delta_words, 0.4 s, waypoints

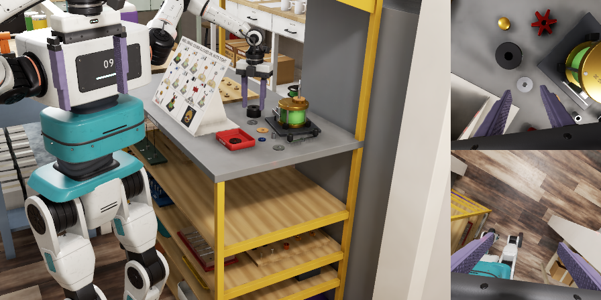R -263 337 977, 0 100 0, -67 0 -75, 128. L 109 655 1792, 0 100 0, 91 0 -41, 57. Base. Camera 727, 0 43 91, 100 -1 0

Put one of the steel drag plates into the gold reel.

R right 0 L left 2 down 60 away 1 ccw 1 B500500500
